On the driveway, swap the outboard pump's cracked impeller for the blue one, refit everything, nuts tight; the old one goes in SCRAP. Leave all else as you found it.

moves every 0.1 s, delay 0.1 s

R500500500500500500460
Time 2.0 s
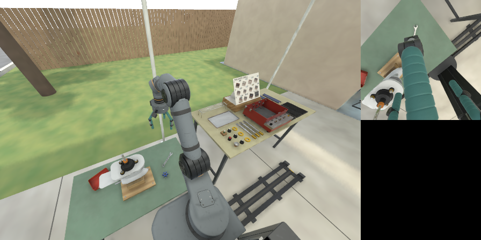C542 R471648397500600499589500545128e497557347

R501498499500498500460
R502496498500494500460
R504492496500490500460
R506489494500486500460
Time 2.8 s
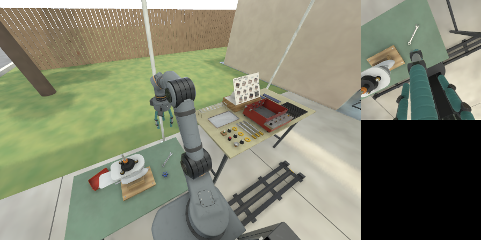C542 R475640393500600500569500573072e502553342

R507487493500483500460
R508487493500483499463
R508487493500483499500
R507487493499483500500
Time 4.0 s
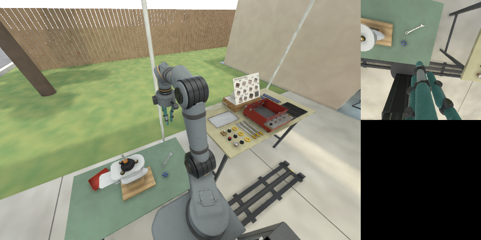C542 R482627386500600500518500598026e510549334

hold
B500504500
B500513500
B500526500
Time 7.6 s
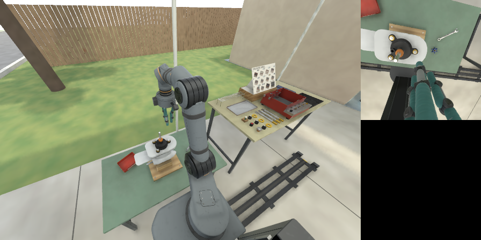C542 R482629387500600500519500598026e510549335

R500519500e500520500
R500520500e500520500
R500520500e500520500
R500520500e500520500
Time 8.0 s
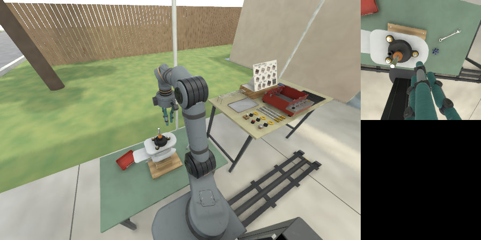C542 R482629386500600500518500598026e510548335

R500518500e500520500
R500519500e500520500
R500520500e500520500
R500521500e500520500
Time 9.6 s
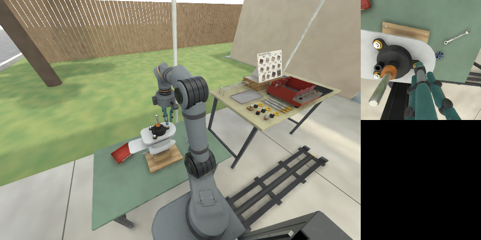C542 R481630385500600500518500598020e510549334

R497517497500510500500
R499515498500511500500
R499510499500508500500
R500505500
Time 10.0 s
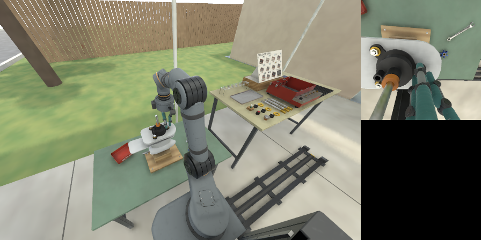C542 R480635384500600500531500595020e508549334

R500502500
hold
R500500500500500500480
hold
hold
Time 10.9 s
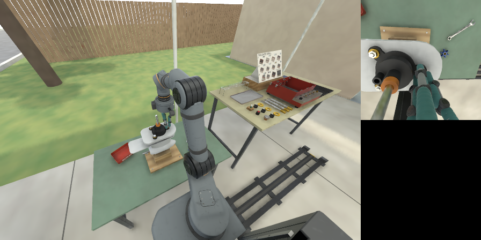C542 R480636384500600500531500595013e508549334

hold
hold
hold
R500500500500486500500
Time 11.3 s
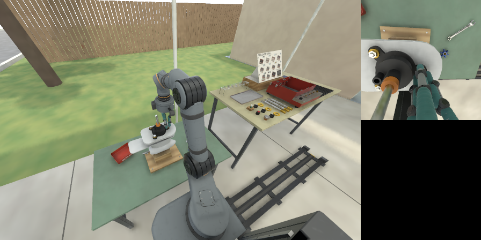C542 R480636384500600500531500595012e508549334

R500500500500470500500
R500500500500464500500
R500500500500467500500
R500500500500480500500
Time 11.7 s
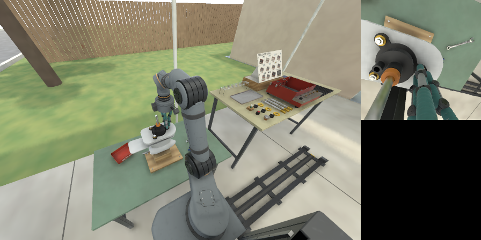C542 R480636384500600500490500599012e510549335

hold
R500500500500499500500
hold
R500500500500500500510
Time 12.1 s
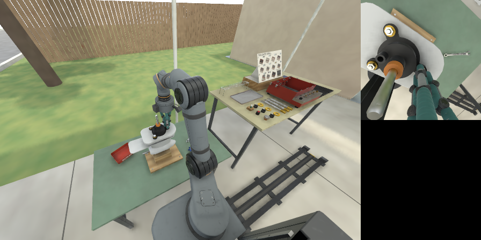C542 R480636384500600500478500598012e510549335

R500500500500500500508
hold
hold
R500500501500502500500
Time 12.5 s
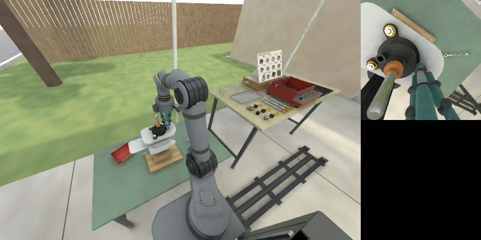C542 R480636384500600500478500598020e510549335

R502500505500508500500
R504500508500515500500
R507500500500518500500
R508500492501517500500
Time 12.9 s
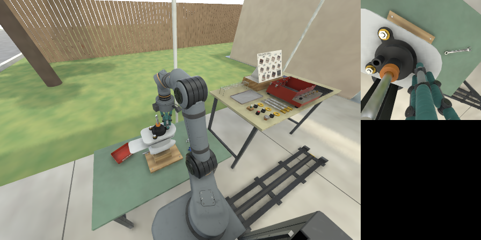C542 R482635386500600499497501600020e510549335

R499500488501510500500
R489500487
R486500495
R490500510499500500500
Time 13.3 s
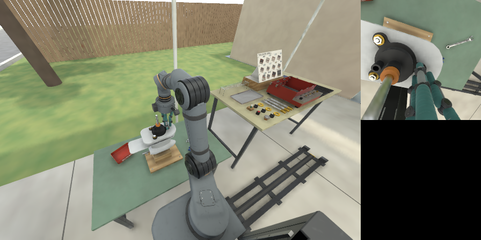C542 R480636383501600501506499600021e509549333

R497500516
R507500511
R515500499
R517500492
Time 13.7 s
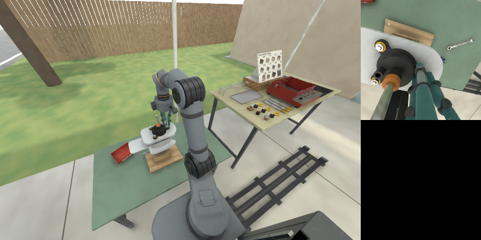C542 R481636386500600499506501600020e510549336

R504500489
R490500487
R486500494
R489500509
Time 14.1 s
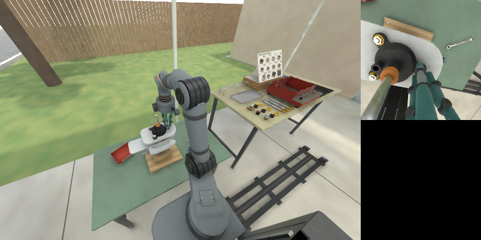C542 R480636382500600500506500600020e509549333

R497500516
R506500513
R515500500
R517500492
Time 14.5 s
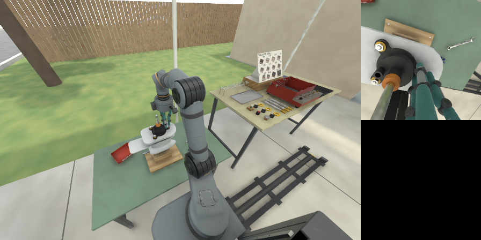C542 R480636386499600499506501600021e510549336

R505500489
R490500487
R486500493
R489500508
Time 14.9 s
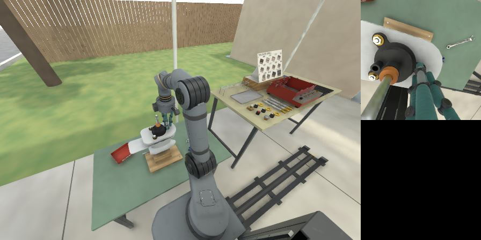C542 R480636383500600500507500600020e509549334

R497500516
R505500514
R514500501
R517500493
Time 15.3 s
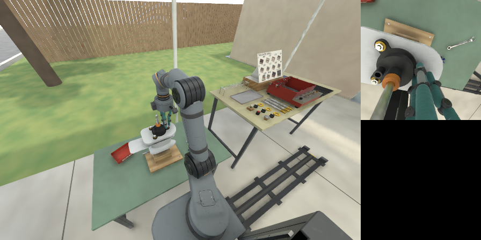C542 R480635386500600499506501600021e510550336

R506500489
R491500487
R486500493
R489499507
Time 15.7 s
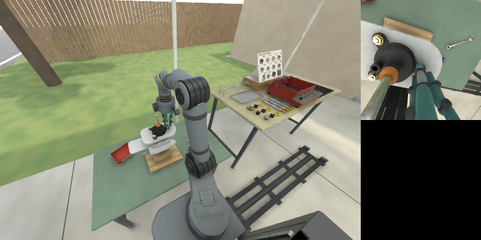C542 R480636382500600500506500600020e509549333

R496500516
R504500515
R513500501
R517499494
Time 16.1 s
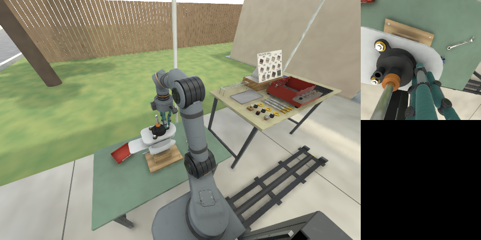C542 R480636386500600499506501600021e510550336

R507499490
R492500486
R486500491
R488500504
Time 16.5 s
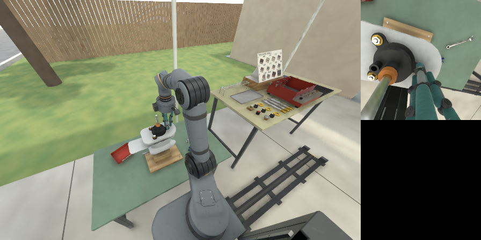C542 R480636382500600500506500600020e509549333

R495500516
R503501516
R513501503
R517500495
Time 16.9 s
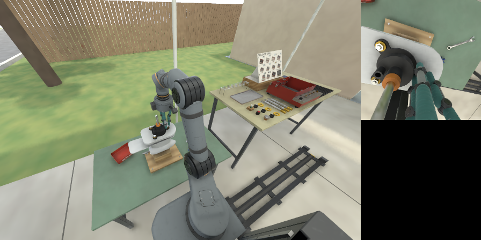C542 R481635386500600499506501600020e509550336

R508500490
R493500485
R492500485
hold
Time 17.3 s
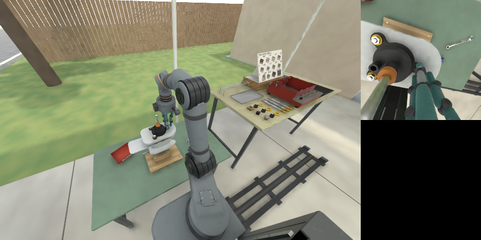C542 R481636382499600500506500600020e510548331

hold
R493499504
R489499510
R495499516
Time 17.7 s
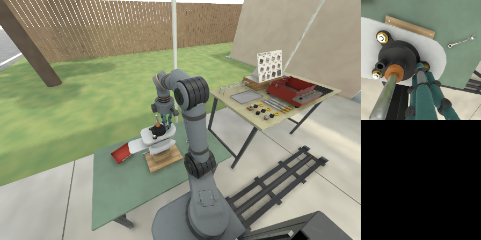C542 R479636382500600499507501600020e508549334

R502499520
R509500510
R515501496
R510501490
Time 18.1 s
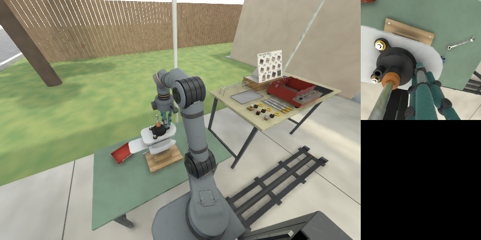C542 R483635385500600500506500600021e510549335

R494500486
R486500490
R485500500
R495501513
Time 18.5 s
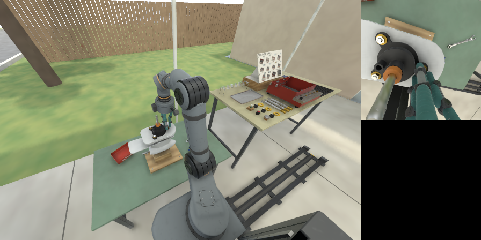C542 R480635383500600500507500600021e508549335

R501501517
R511500505
R517500497
R509500490
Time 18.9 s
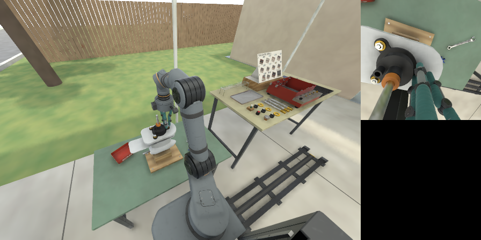C542 R483636385500600500506500600020e510549335

R493500486
R484500489
R485500499
R495499513
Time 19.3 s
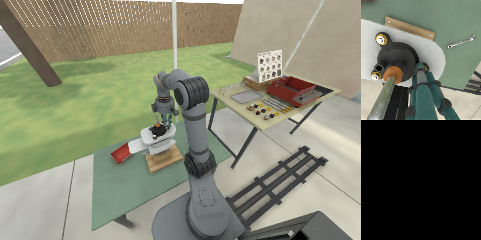C542 R480636383500600501506499600021e508549334

R501500516
R511500505
R518500496
R513500490
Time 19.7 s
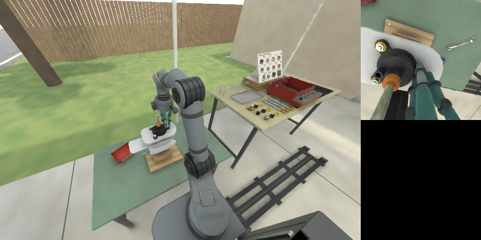C542 R481635386499600499506501600020e511549335

R499499487
R486499490
R483499496
R494500510
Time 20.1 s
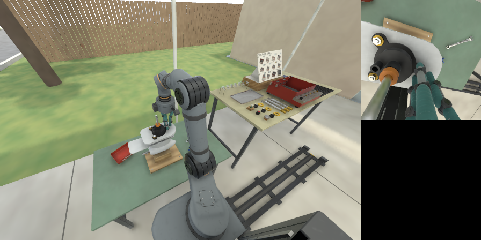C542 R480636383500600501506499600021e508549334

R501500517
R508500510
R515501498
R512501491
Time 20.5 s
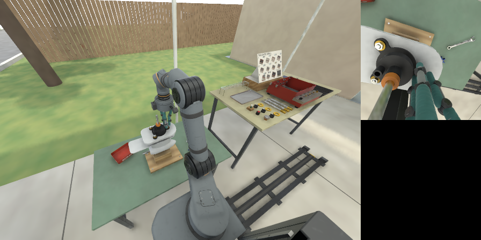C542 R481635386500600499506501600020e510549335

R500500487
R487500490
R483499496
R492499508
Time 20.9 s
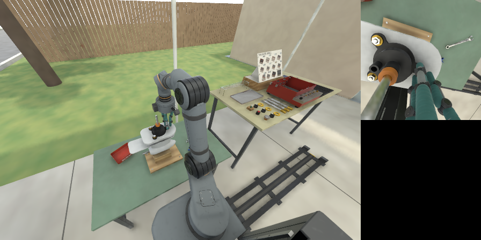C542 R479636383500600501506499600021e508549334

R500498516
R507498511
R515499499
R513499491
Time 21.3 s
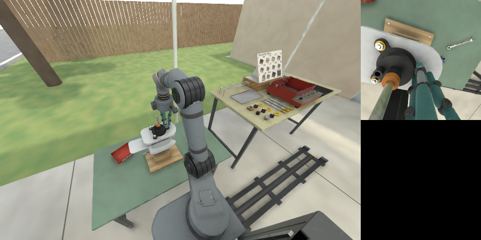C542 R481635386500600499506501600020e510549335

R502499487
R488499490
R482498495
R491498507
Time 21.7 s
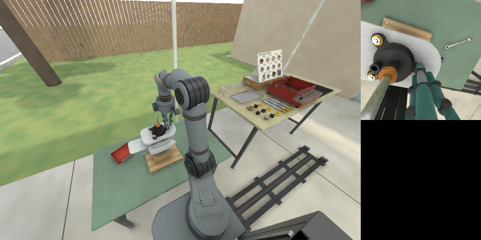C542 R480635383500600500506500600021e508549333

R498498516
R501499508
R506500496
R507500494
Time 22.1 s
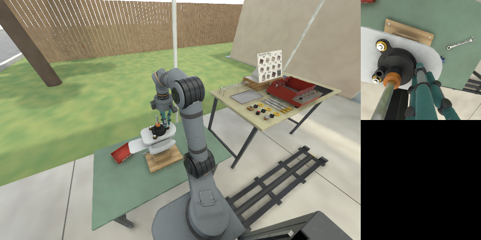C542 R480634385500600500506500600020e509549335

hold
hold
hold
R502502505
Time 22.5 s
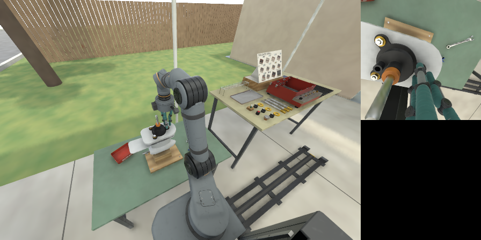C542 R480634384500600500506500600020e509549334

R504503508
R507503501
R509502494
R500501489
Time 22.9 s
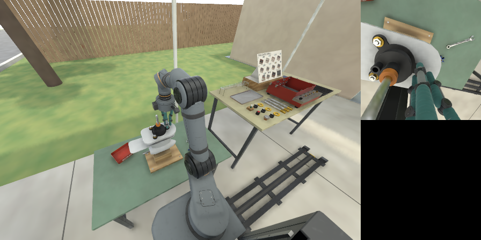C542 R483635385500600500506500600020e511549333

R489500488
R485500494
R489500509
R496500515
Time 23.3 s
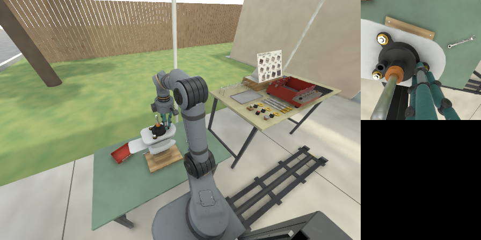C542 R479635384500600501507499600021e507549335

R507501511
R516499500
R518499493
R503500489
